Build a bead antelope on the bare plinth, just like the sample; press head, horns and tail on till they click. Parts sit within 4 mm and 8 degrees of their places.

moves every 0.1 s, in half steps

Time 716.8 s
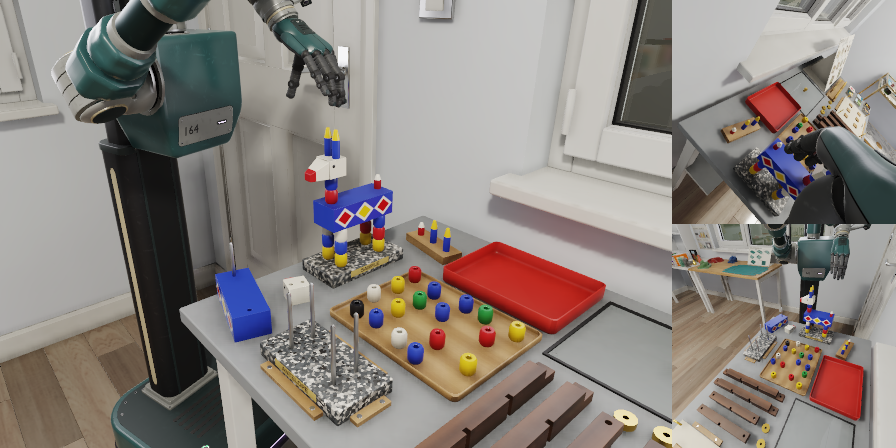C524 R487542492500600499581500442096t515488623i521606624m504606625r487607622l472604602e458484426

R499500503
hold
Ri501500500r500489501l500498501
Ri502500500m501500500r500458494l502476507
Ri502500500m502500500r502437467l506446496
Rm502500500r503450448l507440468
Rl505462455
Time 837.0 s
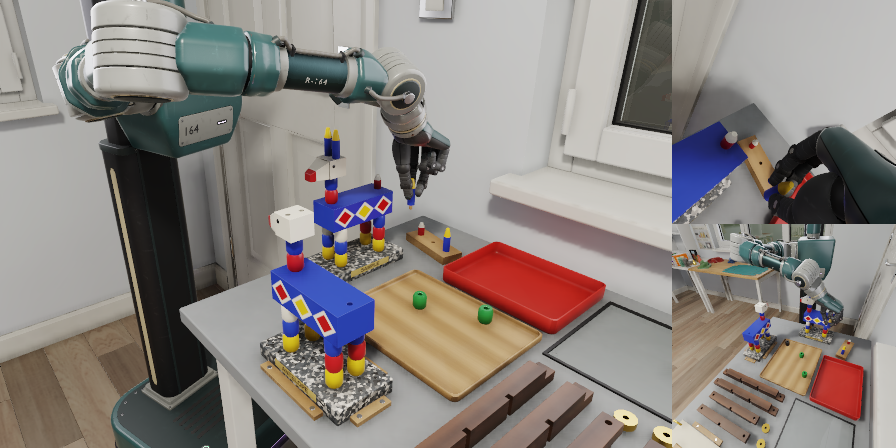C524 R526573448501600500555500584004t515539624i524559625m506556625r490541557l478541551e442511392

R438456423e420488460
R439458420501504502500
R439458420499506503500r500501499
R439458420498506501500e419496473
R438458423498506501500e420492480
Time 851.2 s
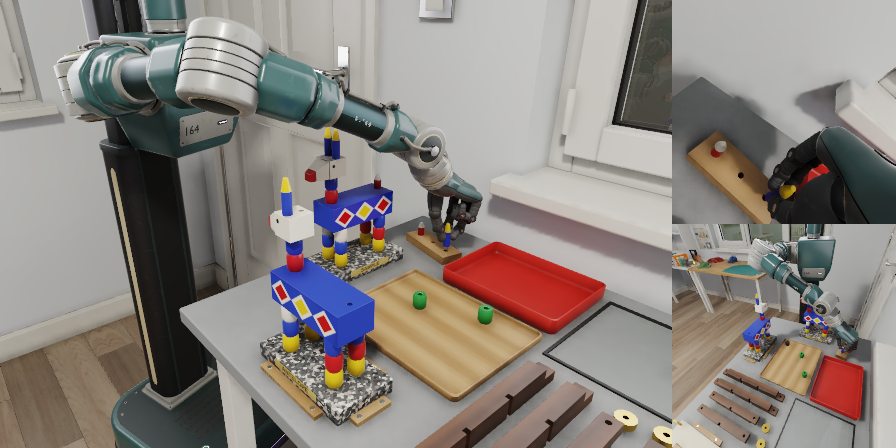C524 R546598460500600500581500559004t515536624i524553625m506556625r490541557l478541551e462517408

R460430461500524500500r500501499e452438467
R445434444500528500500e438426465
R438442436500530500500
R434448434501532502500
R433448432501532502500e419454463
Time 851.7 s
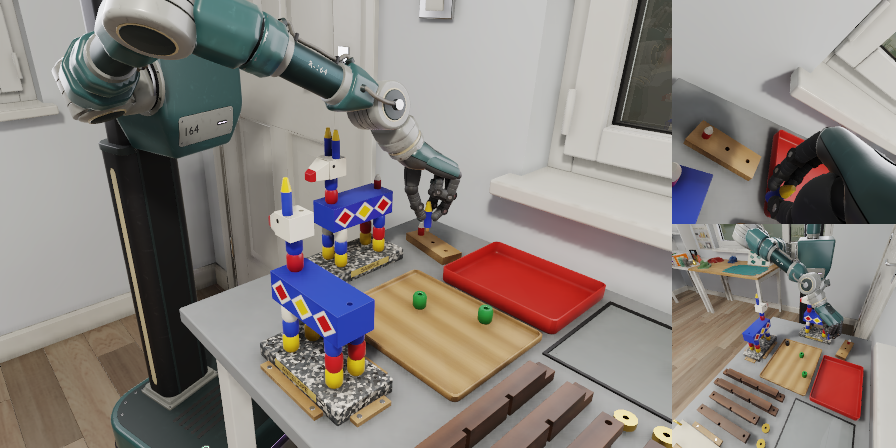C524 R533583446501600500593499537004t515536624i524553625m506556625r490542556l478542551e446497401

R433450432499530503500e415472458
R433452432499530503500e408490452
R433452432498530501500e407490461
R433452432498532501500e405500462
R433450432499532503500e404506465
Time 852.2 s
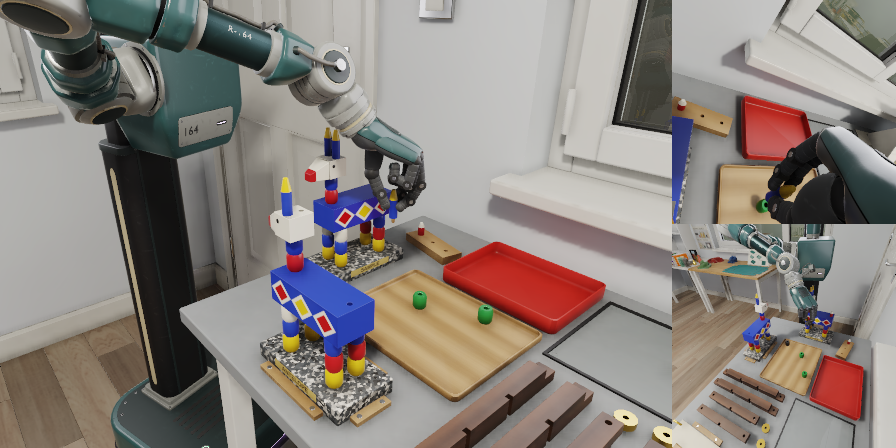C524 R516570428501600500599499510004t515536624i524553625m506556625r490542556l478542551e422493390

R435450431501530502500e406506473
R435450431501530502500e407498484
R433450432498530501500e409502489
R433450432499532503500e409522485
R432450430499532503500
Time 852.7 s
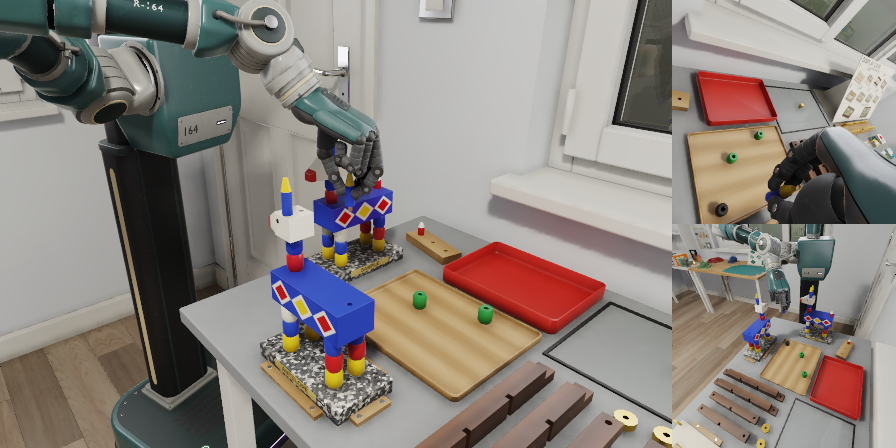C524 R499557410501600500599499483004t515536624i524553625m506556625r490542556l478542551e398495385

R435452431499530503500
R437454434498528501500
R450470448498524501500
R463484462499518503500
R483496482
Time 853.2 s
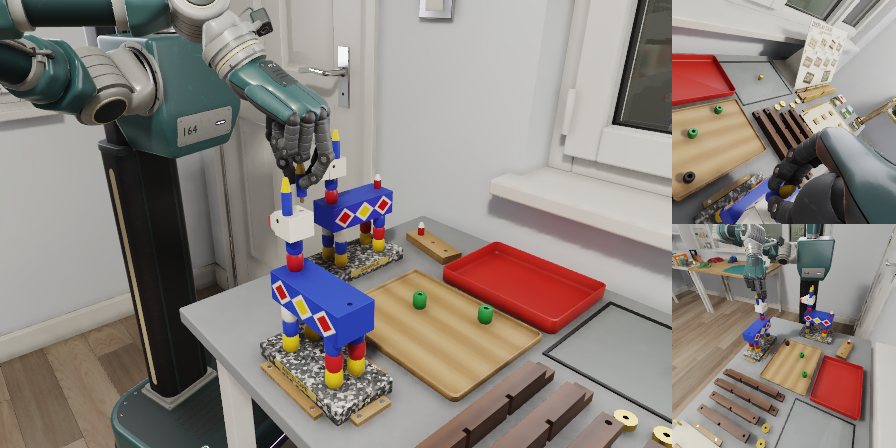C524 R485549395500600500592500461004t515536624i524553625m506556625r490542556l478542551e381500385

Rt500510497r500501499
R499500503500500500500
hold
hold
R505502502
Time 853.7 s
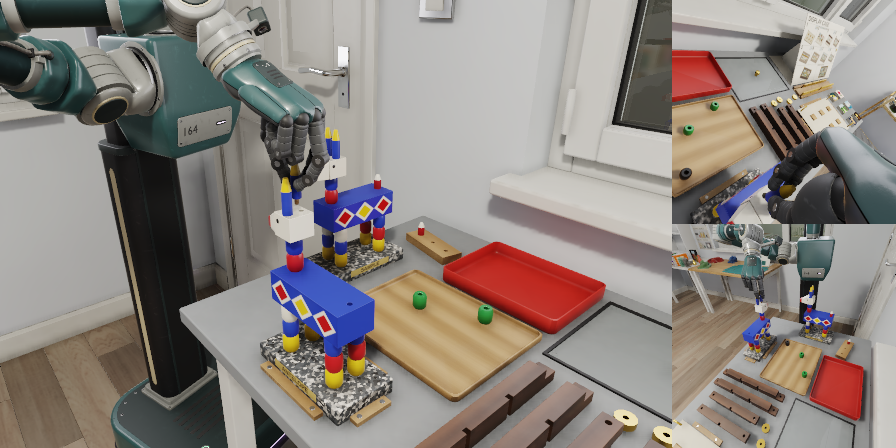C524 R484549394500600500592500460004t515536624i524553625m506557625r490543556l478542551e381501385

R507508501
R507512501
R501512502
Re498498501
hold
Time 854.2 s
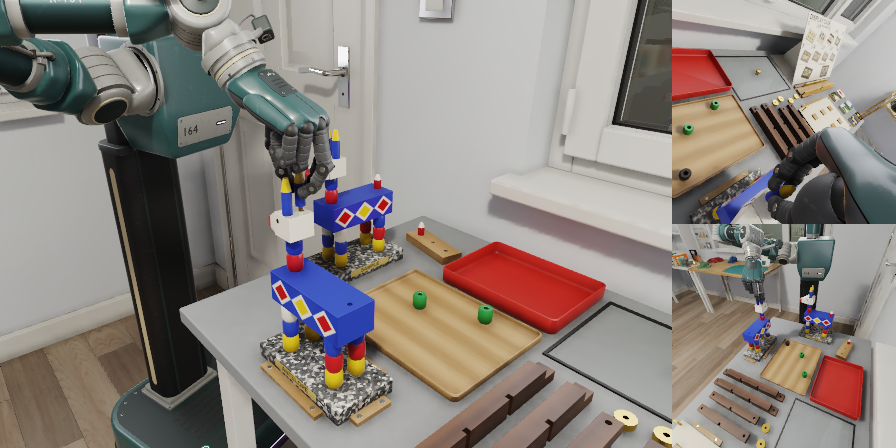C524 R485551394500600500592500460004t515536624i524553625m506557625r490543556l478542551e381501384

R500498504
hold
hold
R502502504
R502504504t500507498i499497499m500495498
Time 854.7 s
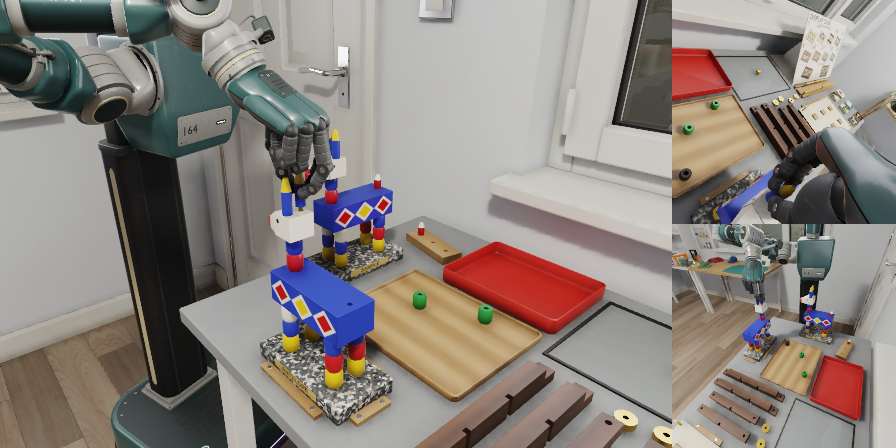C524 R485552394500600500592500460004t515536624i524553625m506557625r490543556l478542551e382500385

R502506504t500502499i500499499m500498499
R499506503t500499500i500501500m500501500
Rt500499500
Rt500499500i500502500m500502500
Rt500498500i500503500m500503500
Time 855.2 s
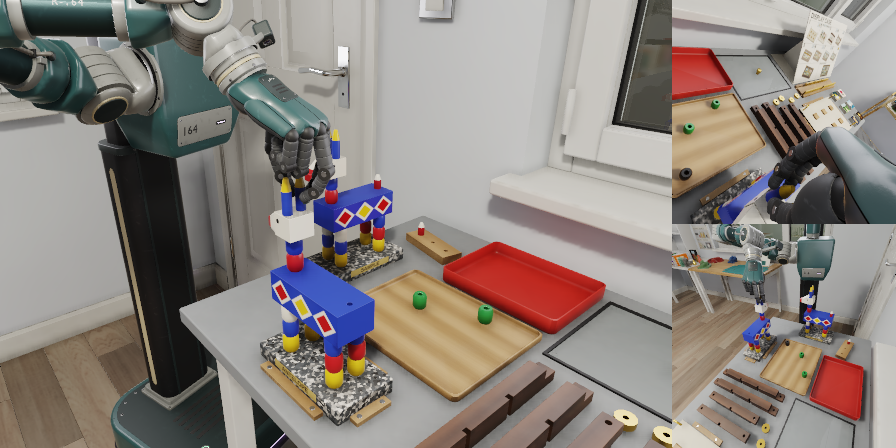C524 R485553394500600500592500460008t515534624i524555625m506559625r490543556l478542551e382501384

R501496502499500503500t500494500i500508500m500506500r500499501l500499501
R503482501503500512500i500508500r500499502l500499504
R507466501508500523500t500497500r500498506l500499503
R509458500511500528500r500499504l501499506
R507460501513500527500
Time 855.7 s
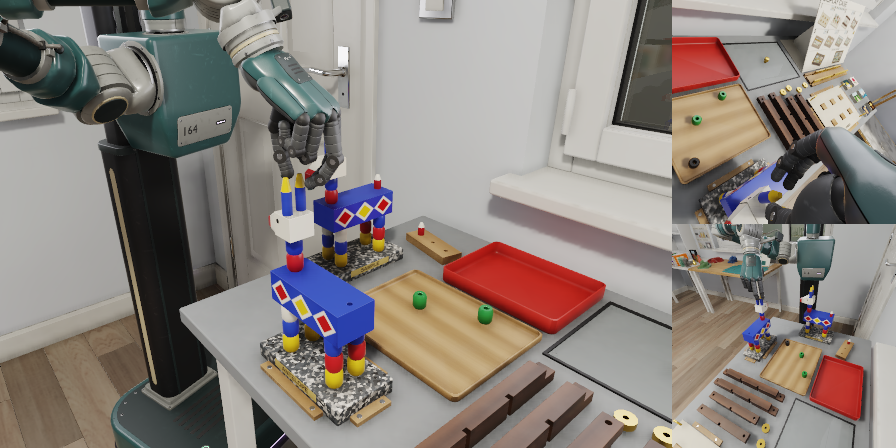C524 R486546394485599506590517461020t515529624i524564625m506564625r490541561l479540557e388496386

R503474503508500518500r500500502l501499504
Ri499500501l500500502
Rr500500502l500500501
Rr500500502
R501500502r500500502
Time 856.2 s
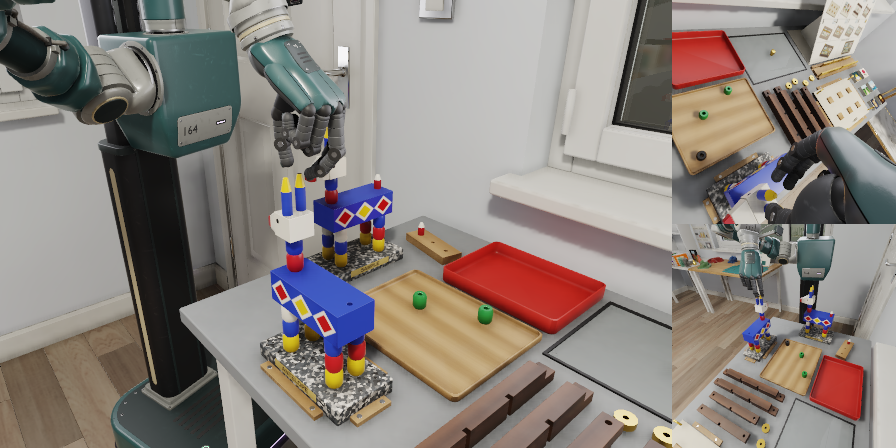C524 R486544394479597509589523461020t515529624i523564626m506564625r490541564l479539559e392493386

R512502497r500500502
R523504492r500500502
R519512493e515498500
R508520498499498498500e504502500
R499524503
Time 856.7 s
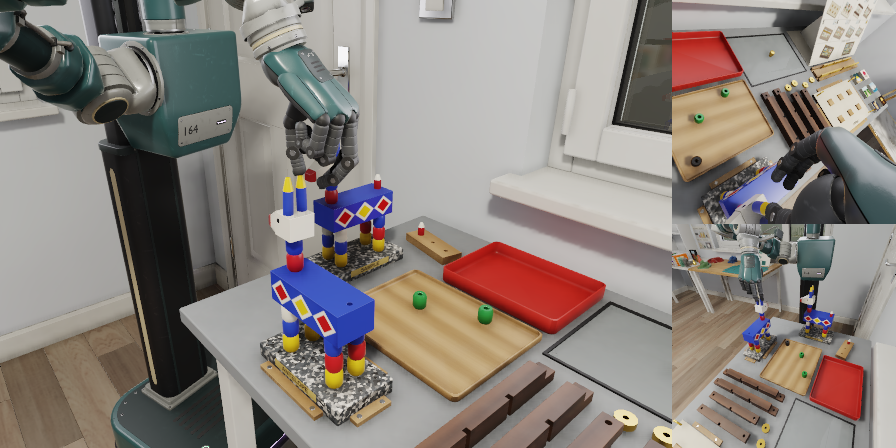C524 R489546392480598508590522462020t515529624i523564626m506564625r490541566l479539559e395492386

R497524503t500500501
R498524501
hold
R497510499
R494498501
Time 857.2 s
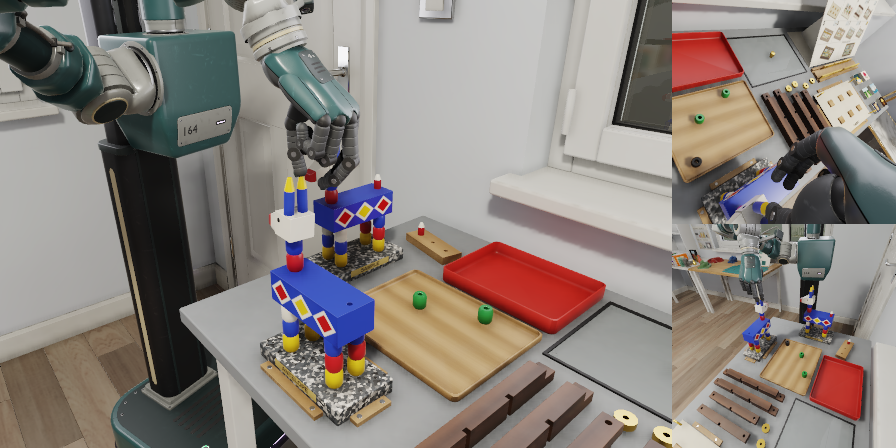C524 R490546392480598509590522462019t515530624i523564626m506564625r490541566l479539559e395493386

R489492505498500496500
R481492511496500491500
R474504514492500484500
R472520515489500476500t500502500i500497500m500497500
R481534511488500475500t500504499i500497499m500499499
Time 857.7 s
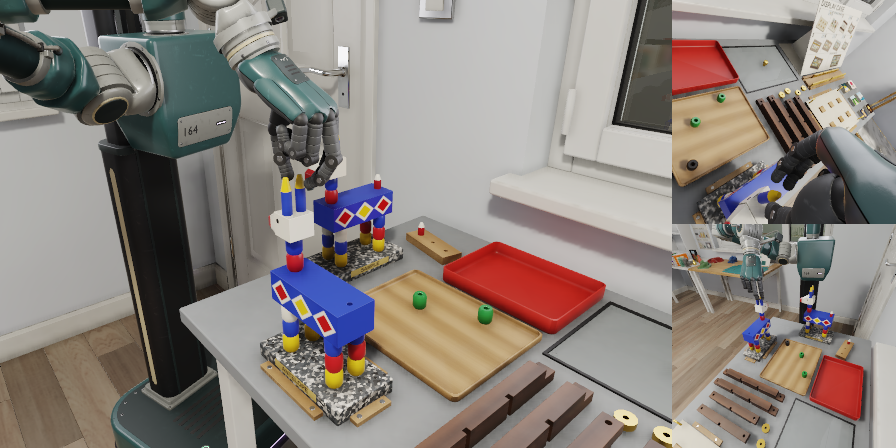C524 R485548394489599504591511461019t515530625i523563626m506564625r490541566l479539559e387497386

R490536507492500477500t500509498i500495499m500497499r500500498l500500498
R497524503496500486500t500501500i501500500m500499500r500499500l500500501
R499510503497500495500l500500501
Ri500501500r500500501
Rt500501500i500497500m500498500
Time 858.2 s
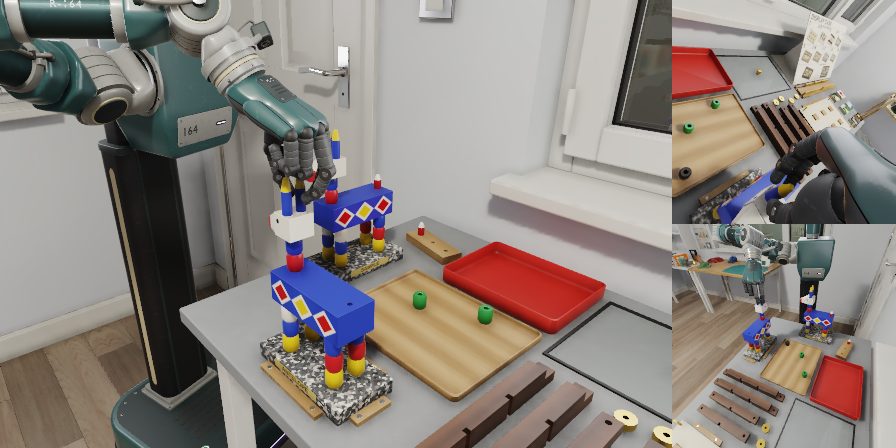C524 R485553394500600500592500461013t515533624i524561625m506562625r490540566l478539560e381502384

Rt500505500i500495500m500496500
Ri500495500m500496500
Rt500504500i500495500m500496500
Rt500501500i499499500m501500500
Rt500505498i499498499m500499499l501500499
Rt501510497i499496498m500497498r500500497l501500498
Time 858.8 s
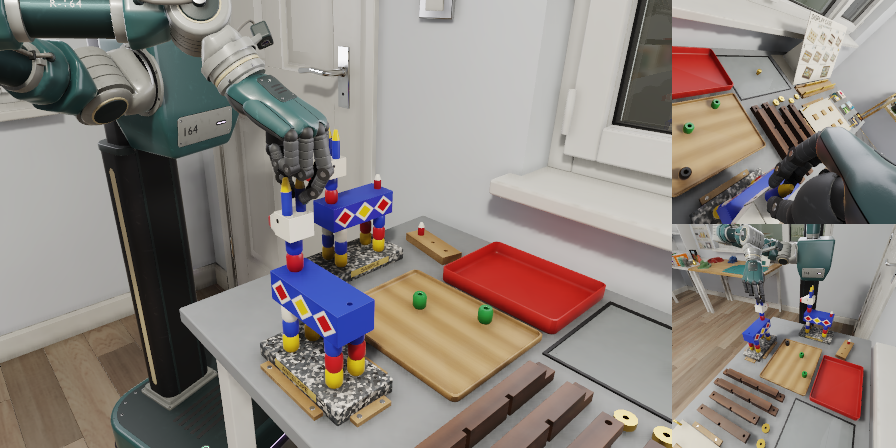C524 R485553394500600500592500461007t515536625i524557626m506558625r490540566l478539560e381502384

Rt501512496i499494498m499495498l501500497
R502498504r500500497
R502492504i498494498m500494498r500500497l500500497
R500488504
R499488503r500500497l500500498
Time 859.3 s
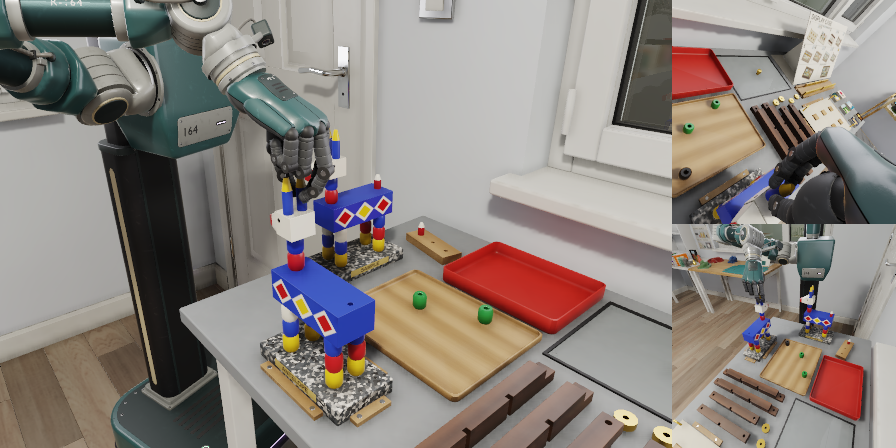C524 R485552394500600500592500461004t515538624i524556625m506558625r491540561l479540555e381501384

Ri499494498r500500497l500501498
hold
Rr499501498l500501498
hold
R498498505
R499500507t501508498i499496499m500495498r500501499l500500499
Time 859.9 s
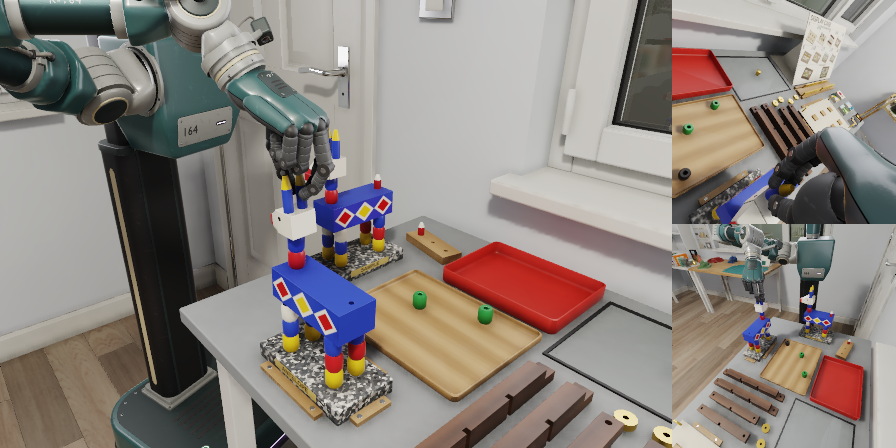C524 R485552394500600500592500461004t515538624i524556625m506558625r490541558l478541552e381501384

R500504504t500503499i500499499m500498499r501500500
R500504504t500499500i500501500m500501500l500500501
Rt500499500i500501500m500502500r500499501l500500501
R499500503t500498500i500502500m500502500
Rt500498500i500503500m500503500
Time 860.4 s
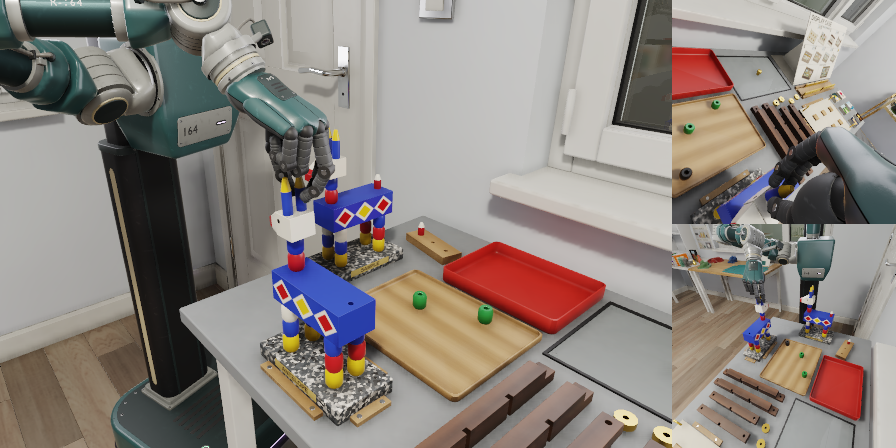C524 R485552394500600500592500461009t515535625i524557626m506560625r490540558l478541553e381502384

R499496503t500496500i500504500m500504500
R500476504t500497500i500504500m500502500r500500501l501500501
R501454506r500500502l500500502
R507442515500492500500t500497500i500503500m500501500r500501504l500500503
R515444528500482500500r500501504l500498505
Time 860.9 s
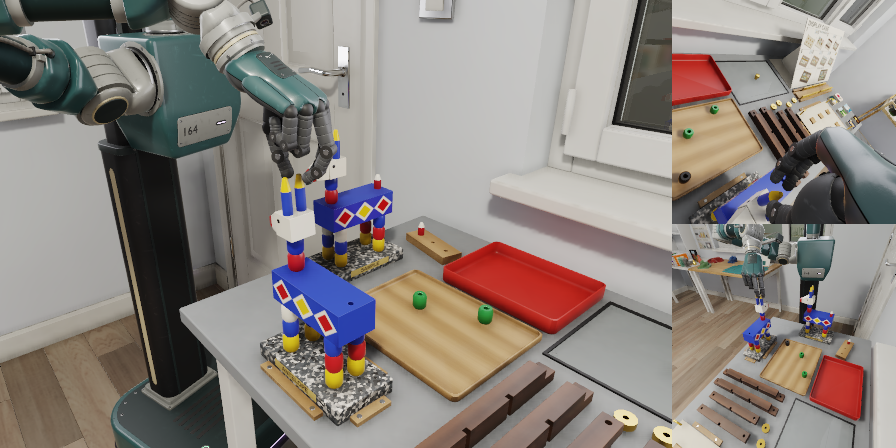C524 R485547395500600500592500461016t515532625i524562625m506563625r490540560l478541554e382500385

R531466552500470500500r500500504l501498503
R543494575500464500500l501499503e546478503
R550518585500462500500r500500502e558480502
R549530583500462500500r500500502e562488500
R548536581500462500500e563498497
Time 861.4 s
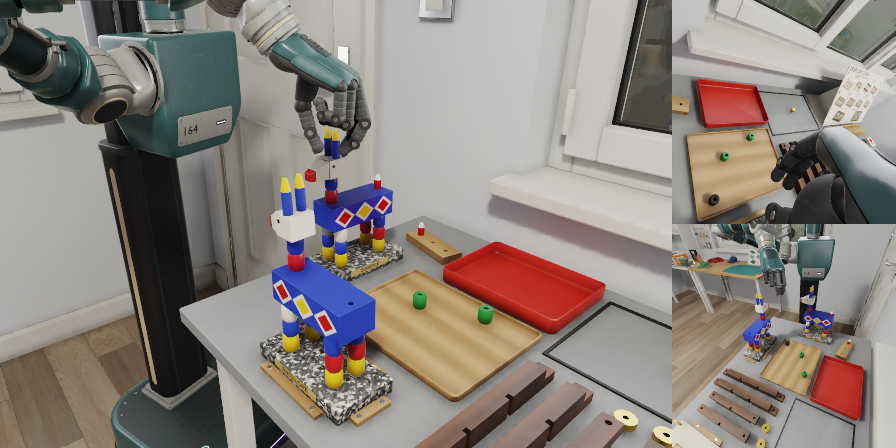C524 R496544412500600500600500491020t515529625i524564625m506564626r490541565l479539559e394494386

R548538579500460500500e568502499
R548538581502460499500e571506500
R547538582502462499500e574510503
R547540582499462498500e578514506
R546538580499462498500e579518510
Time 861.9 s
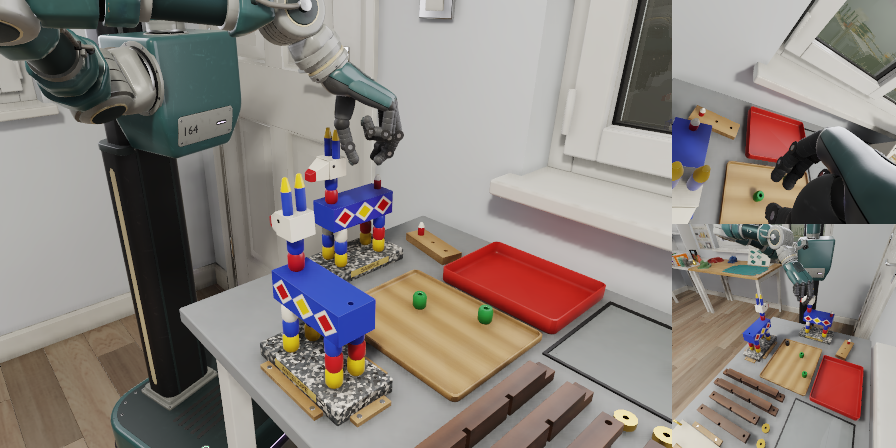C524 R508554431500600499597501526020t515529625i524564625m506564626r490540566l479539559e413495387

R548538579502462499500e580522511
R548540579502462499500e585528516
R548542579500460500500e585536518
R545544578499460498500e585542522
R544544577501462497500e582548524
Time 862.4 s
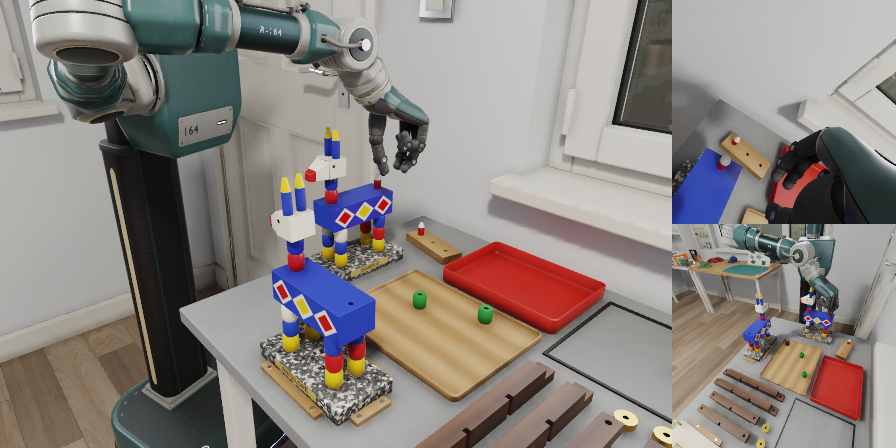C524 R521564451499600499582501557020t515529625i524564625m506564626r490540566l479539559e435502392

R543546575502462499500e579554528
R543552575500462500500
R542556573499462498500
R540562567501462497500
R537568562500462500500
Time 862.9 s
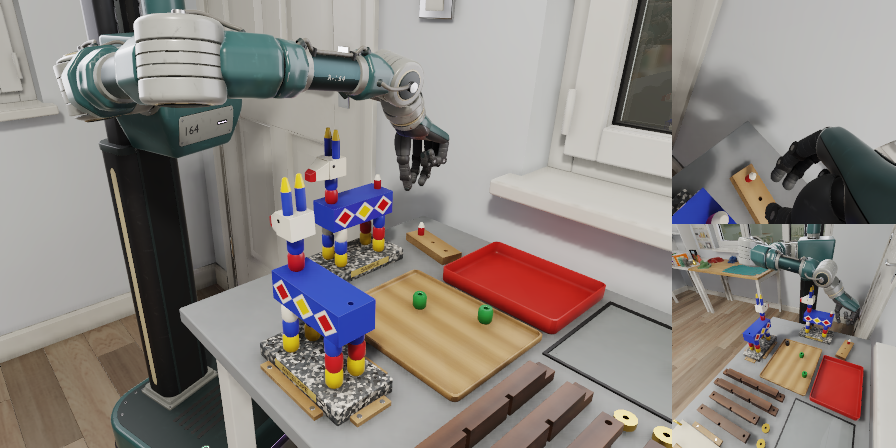C524 R532578469500600500558500581020t515529625i524564625m506564626r490540566l479539559e455517401

R531576554500462500500e561574551
R526578547499464498500
R516572530501470497500
R508556516501476497500
R502532504499486498500
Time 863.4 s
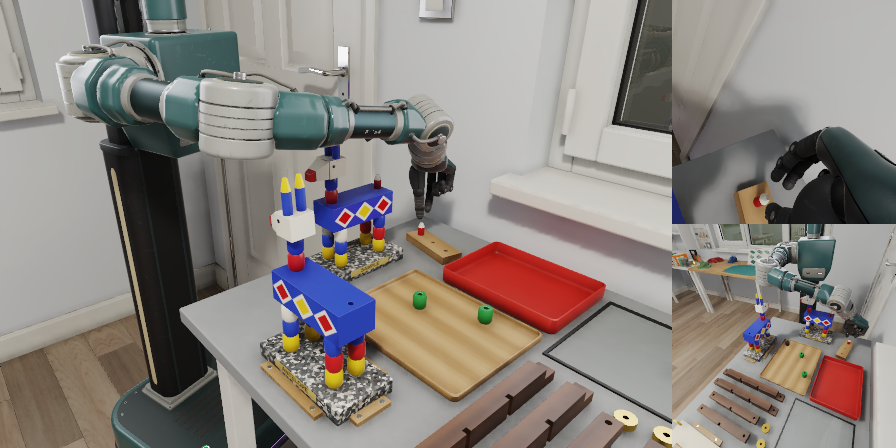C524 R538596478500600500532500595020t515529625i524564625m506564626r490540566l479539559e466534411

R499512503
R499500503500500500500
hold
R500500500
R498512501
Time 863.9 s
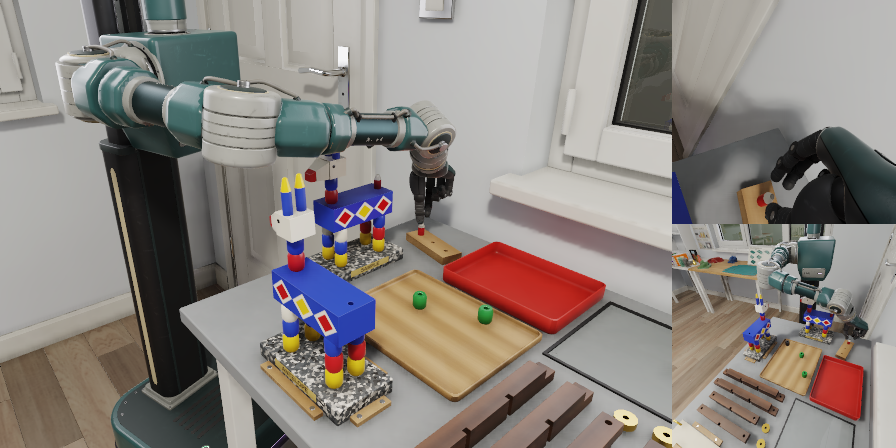C524 R538598479500600500530500595020t515529625i524564625m506564626r490540566l479539559e466536412

R498524501t500503500i499497500m500497500
R498530501t500506500i499495500m500495500
R498528501i500494500m500494500e502512504
R498518501t500505500i500494500m500494500
Rt500505500i500494500m500494500
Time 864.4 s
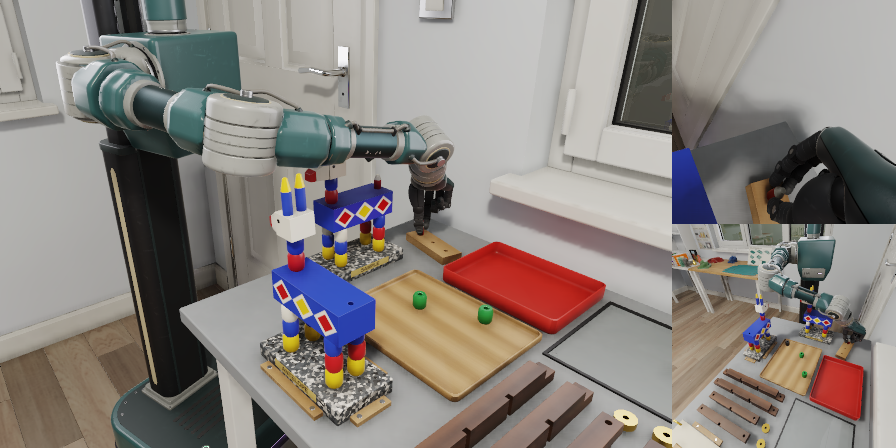C524 R537604478500600500530500595008t515535625i524558626m506558626r490540566l479539559e466539412

Rt500501500i500494500m500499500
Rt501504499i500498499m500498499
Rt501509497i499497498m500496497r500500498l500500499
Rt501512496i499497498m500494497r500500497l500500497
Rt501509497m499496498l501500497
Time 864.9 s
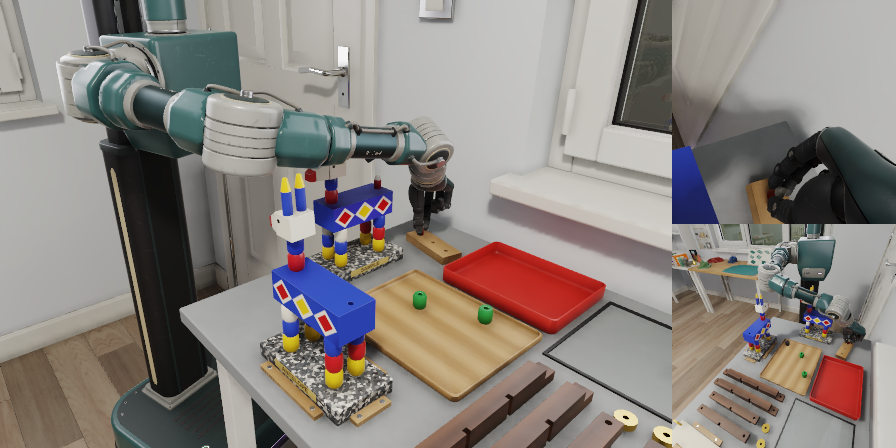C524 R537604478500600500530500595005t515537624i524556626m507557625r490540564l479539558e466539412

Rr500500497
R499494503t500507498r500500497l501501498
R499474503m500495498l500500498
R497448499r500500497l500500498
R492420484500502500500l500500498
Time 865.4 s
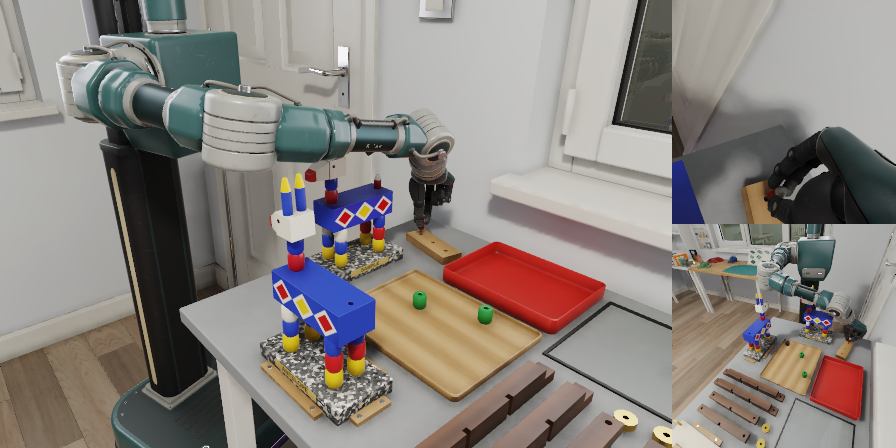C524 R537599478500600500530500595005t515537624i524555625m506557625r491540560l479539554e466536411

R485406467
R478408442498502501500r499501498l500501498e466446460
R472422425498502501500e457452454
R467438409500504500500t500509497i498496498e444466446
R464450402t500510496i498495498m500494497r500501499l500501499e440484446
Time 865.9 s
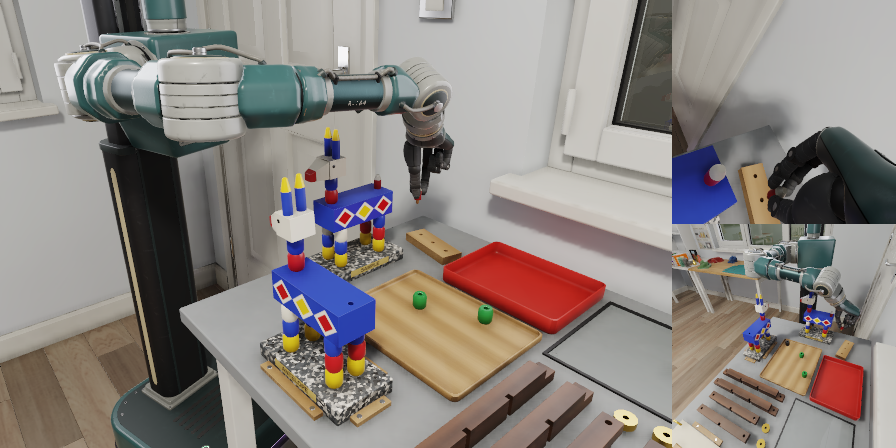C524 R532578463500600500532500595004t515537624i524555625m506557625r490541557l479541552e456525400

R461462397501502502500t501511496e440492451
R461468397499502503500r500501499l500501499e440496455
R461478397498502501500r500501499e440496460
R462482394498502501500e439502462
R461486392498504501500t500509498m500495498r500501499e443506467
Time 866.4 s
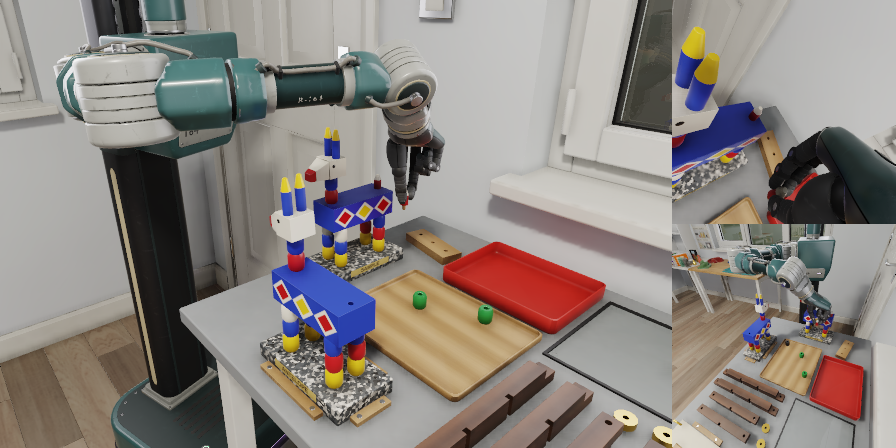C524 R522571436500600500534500594004t515537624i523556625m506557625r490542556l478542551e439523388

R461488392t500507498i499496499e443502471
R459492393500502500500m500496498e447502476
R461492392500502500500e449504480
R461494392e455506483
R462494394498502501500e465506487
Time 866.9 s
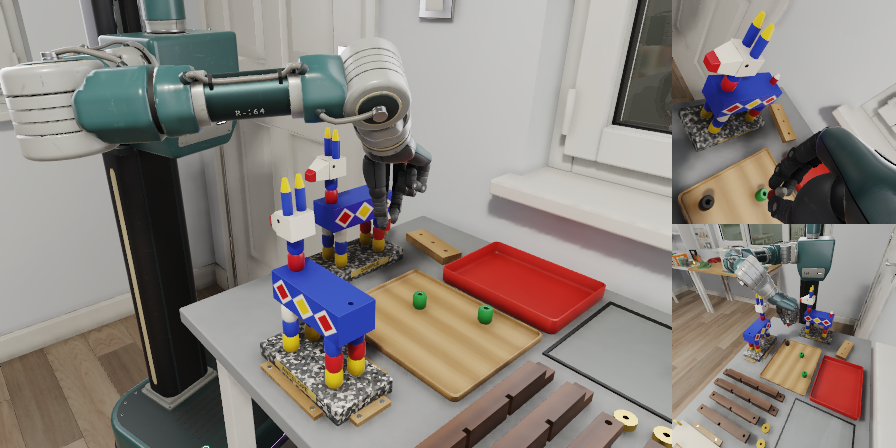C524 R512569407501600500537499593005t515536624i523555626m506557625r490543556l478542551e425524382

R462494394498504501500e469502490
R459494393
R459496393498502501500
R462496399498502501500
R471504419t500509497m500495498
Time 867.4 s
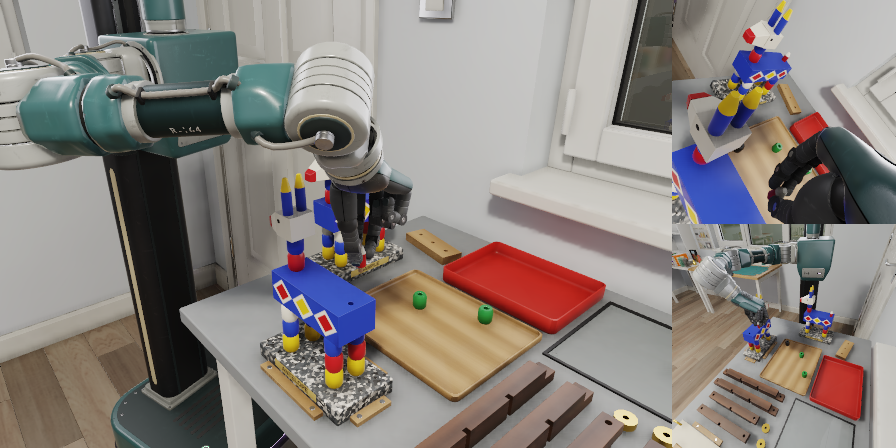C524 R501568380500600500539500592005t515536624i523555626m506557625r490543556l478542551e419525380

R478508444498502501500t500510497i499495498m500494498e504498500
R489508472t500511497e507498501
Rt500507498i499497499m499495498
R499500503
hold
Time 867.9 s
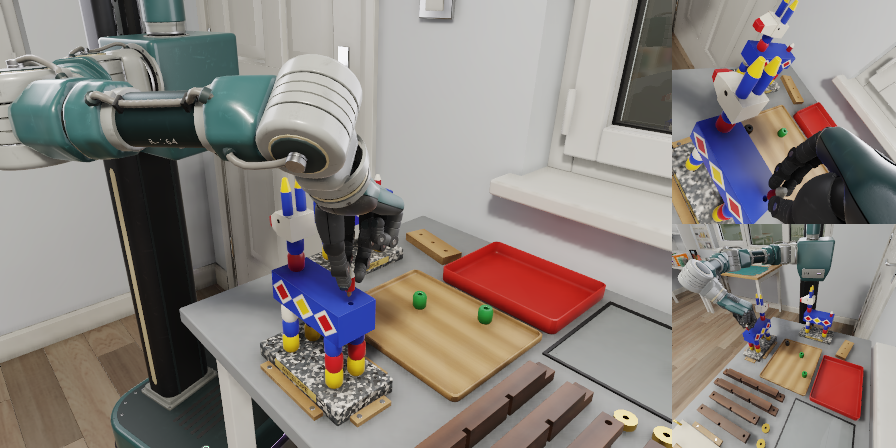C524 R499569372500600500540500592005t515537624i523555625m506557626r490543556l478542551e419525380

hold
R500508504501500497500
R502514504
R502518504501500497500
R502514504
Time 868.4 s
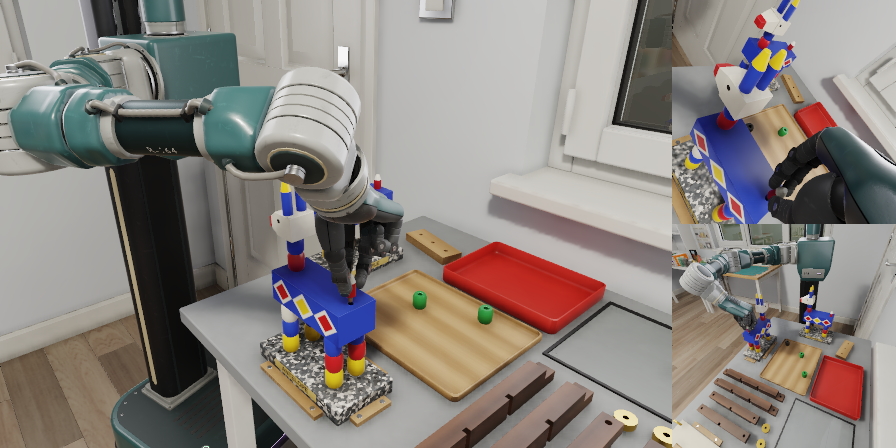C524 R499572372501600500540499592005t515537624i523556626m506557626r490543556l478542551e419527380

R500508504
R499502503
hold
hold
R500500504499500498500
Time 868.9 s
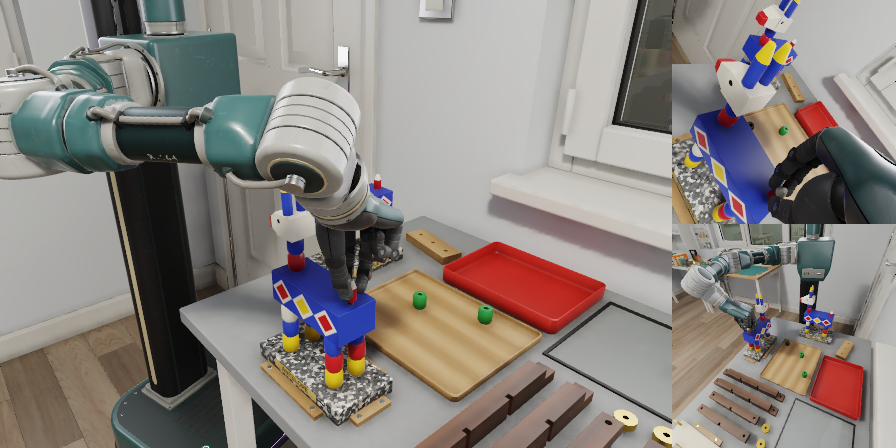C524 R499573372502600500540499592005t515537624i523556626m506557626r490543556l478542551e418527380

R502502504t500505498i500497499m500497498
R499504503t500502500i500499500m500499500
R499504503t500499500i500501500m500501500
R499502503t500499500i499502500m500501500
Rt500498500i500502500m500502500
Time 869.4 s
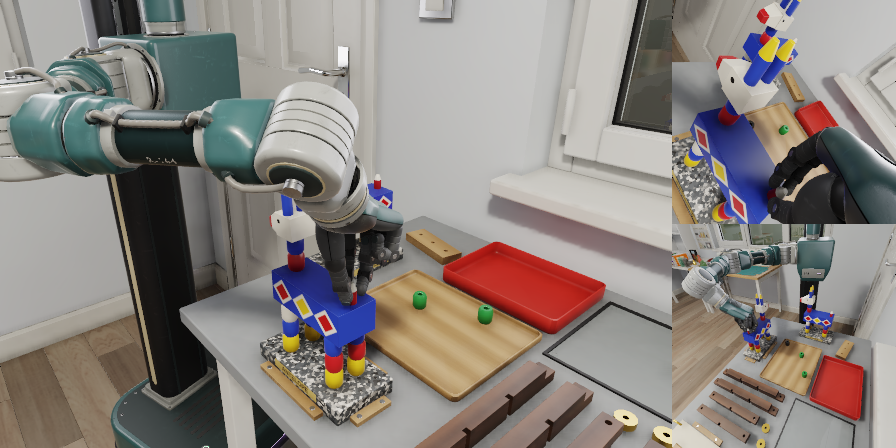C524 R499574372503600500540499592008t515535625i523557626m506558626r490543556l478542551e418528380

Rt500498500i500503500m500503500
R500498504t500495500i500507500m500506500r500499501l500499501
R501488506489500505500r500499502
R502478510476500511500r500498506l501498505
R503472512470502516500r500499504l501499504
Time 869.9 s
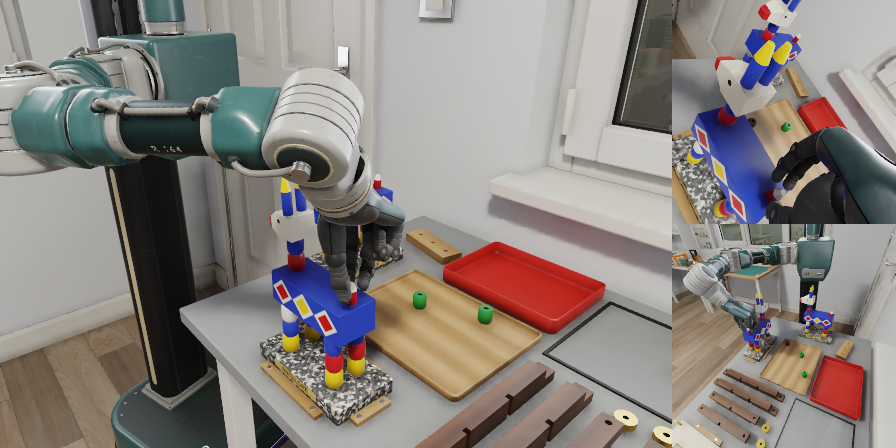C524 R499572372499600493539507592019t514530625i523564626m506564626r490541558l478540553e418526380

R503474512472502515500l501498504
R502482508481500511500r500500502l501498503
Rl500499503
R498500501498500501500r500500502l500500502
Rr500500502
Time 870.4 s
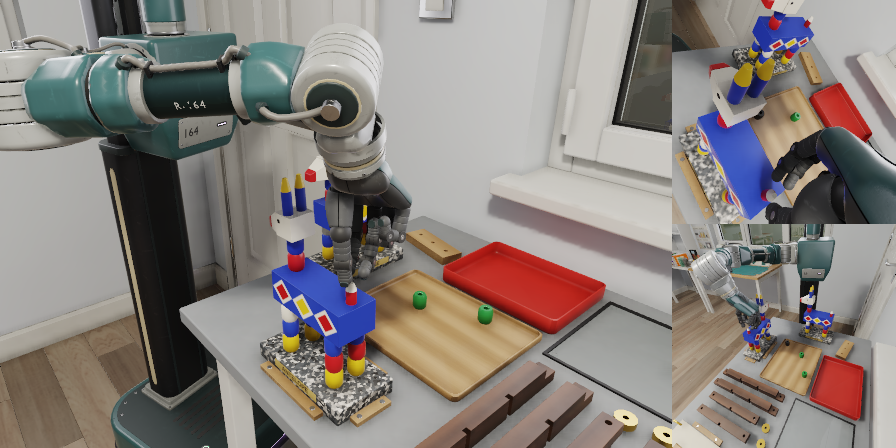C524 R500569373491597479539523589020t514530625i523565626m506565626r490541563l479538558e421521381

R500500504r500500502l500501501
R506502517r500500502
R510506526r500500502e507498501
R508512523e509500500
R503520512e506504499
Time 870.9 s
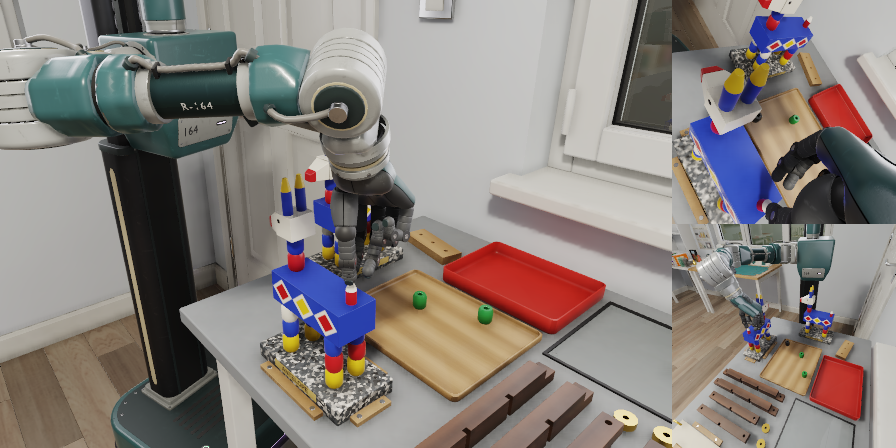C524 R501570375491597479539523589020t514530625i523565626m506565626r490541566l478539559e421521381

R500524504
R498526501t501500500
R498526501t501501500
R499522498t502502500
R499512498t502503500
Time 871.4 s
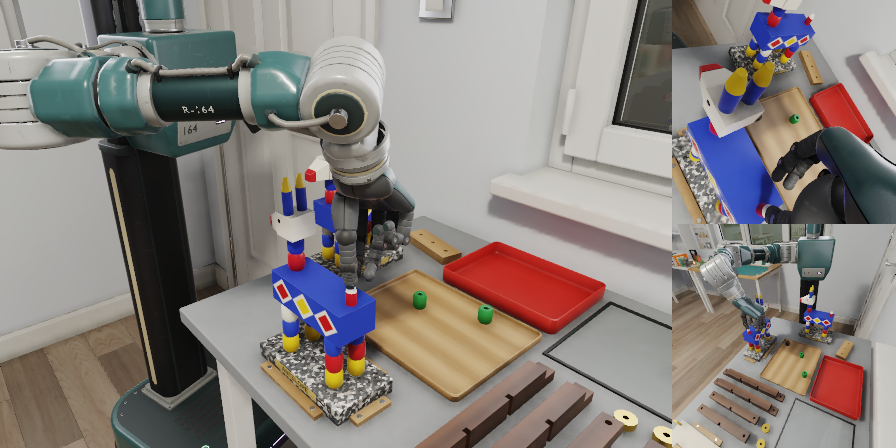C524 R501571376492597478539523589023t514527624i523565626m506565626r490541566l478539559e421521381

R497500499t502504500
R495492498504500500500
R493490494508500498500
R488496484516500492500
R485506476524500489500t500502500i500497500m501497500
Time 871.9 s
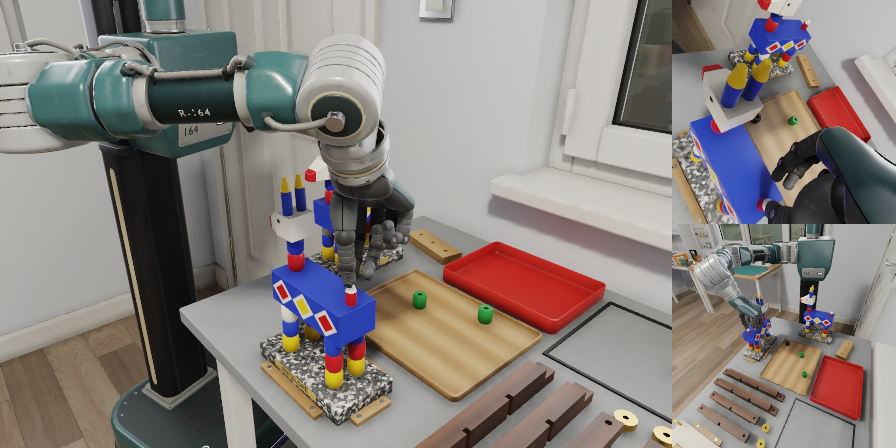C524 R501570375493598484539518590019t516531624i523565626m506565626r490541566l478539559e421522381

R485518478527500487500t500503499i500497499m500497499
R493526490524500489500t499501500i500497500
R497520499515500493500m500499500
hold
hold
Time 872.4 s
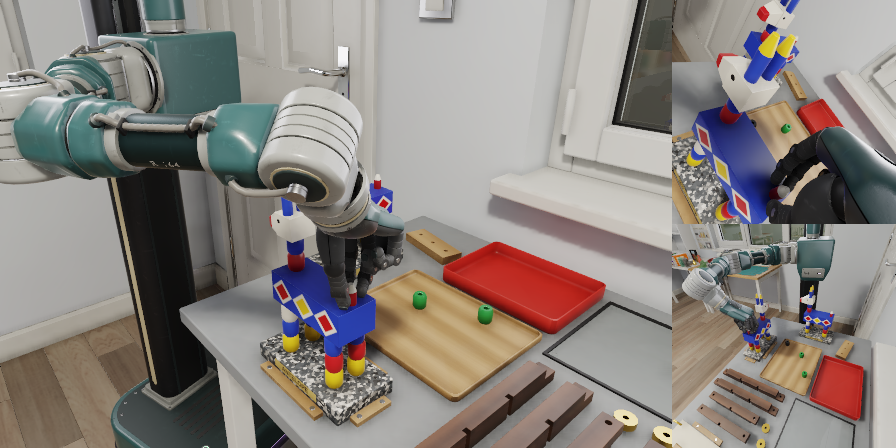C524 R499575372501600500540500592014t515532624i523561626m506562625r490541566l478539559e419528380

Rt500502500i500496500m500497500
Rt500505500i500494500m500494500
Ri500494500
Rt500505500i500493499m500499499
Rt500502499i500498499m500498499
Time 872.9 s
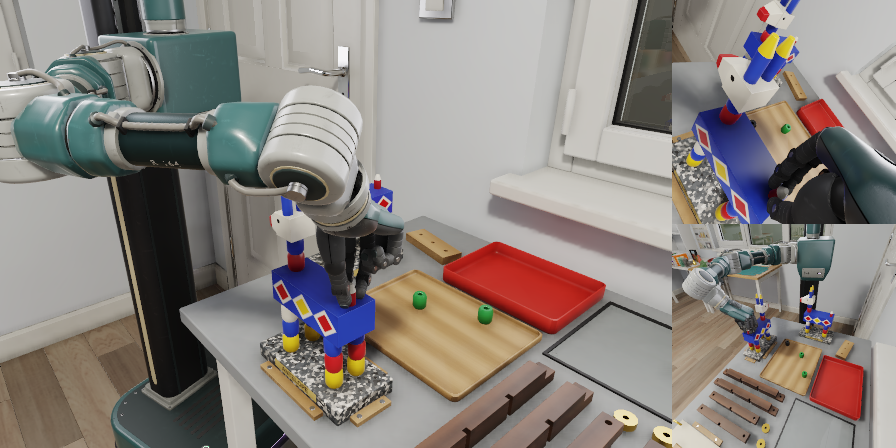C524 R499575372501600500540500592007t515535625i524555626m506558626r490541566l478539559e419528380

Rt500506498i499497499m500496498r500500499
Rt501508497i499497498m500494498r500500497l501500497
hold
R499496503r500500497
R499492503r500500497l500500498
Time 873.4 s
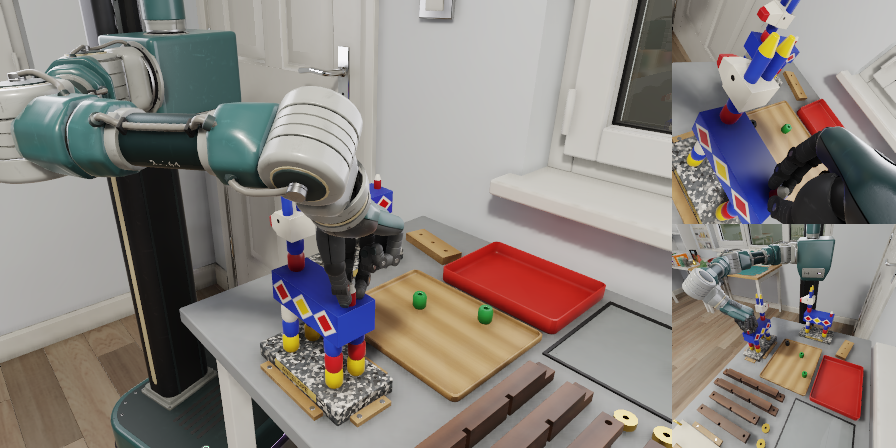C524 R499575372500600500540500592005t515536624i524555625m507557626r490541562l479539556e419528380

R499488503l500500498
R500488504r500500497l500501498
hold
Ri499496499r500500497l500501498
Rt501509497m499494497l500501498
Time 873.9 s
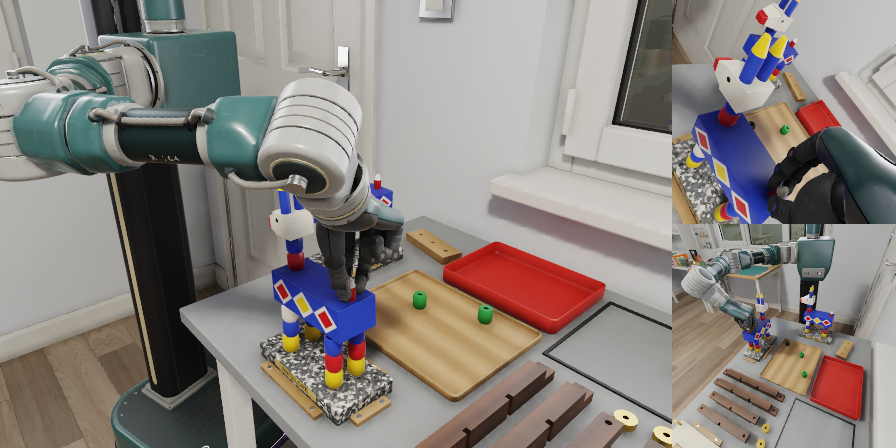C524 R499573372500600500540500592005t516536624i524555625m507557626r491540558l479540553e419528380

Rt501510497i499494498m499493497r499501498l500501498
R501500502501498502500
R501502502t500507498i499496499m500495498r500501499
R501506502t500502499i499499499m500499499r501500500
R499504503t500499500i500501500m500501500r501499501l500500501
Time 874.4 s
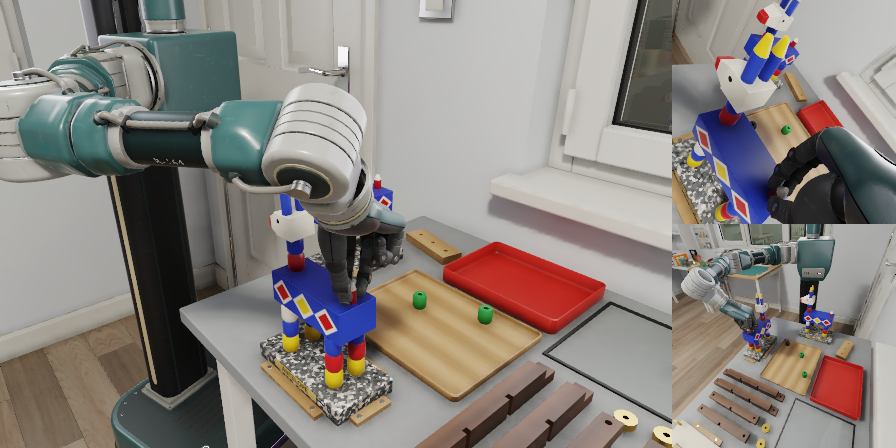C524 R499574372500600501539500592006t515536624i524555625m506557625r491541557l478541552e420528380

R499502503t500499500i500502500m500502500r500499501
Rt500498500i500502500m500502500
Rt500498500i500503500m500503500
R500496504t500497500i500504500m500504500
R500478504t500498500i500505500m500503500r500500502l500499501
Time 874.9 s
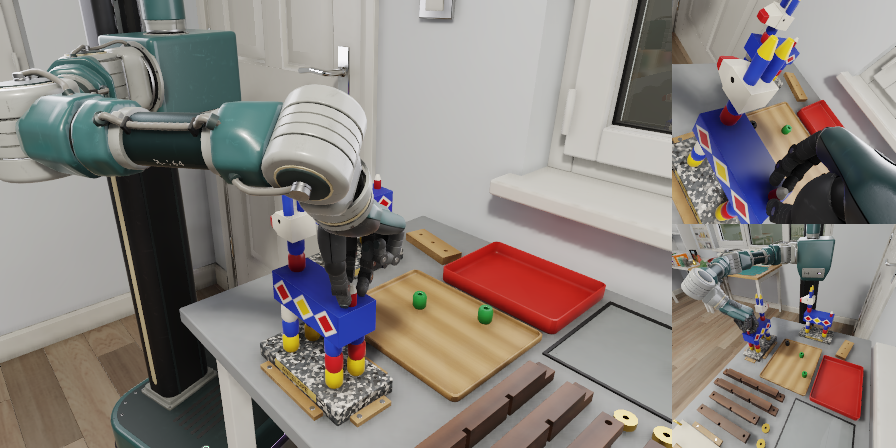C524 R499574372500600500539500592012t515533624i524559625m506561626r491540558l478541553e420528380

R496458506500502500500r500498503l501498503e498478501
R485446520500514500500t500494500i500508500m500506500r500500505l500499502
R472444535500528500500t500488500i500512500m500511500l500500502
R458448548500536500500t500486500i500514500m500513500r500500503l500500502
R452450558500538500500i500509500
